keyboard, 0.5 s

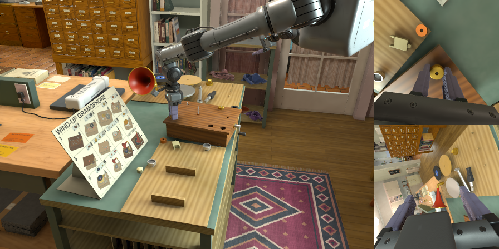R 330 454 1674, -63 47 61, 39 88 -27, 94. L -67 690 1327, 1 100 -1, -33 1 94, 28. Base. Camera 798, 0 49 87, 100 1 0

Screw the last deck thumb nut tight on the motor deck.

L> e56 x5
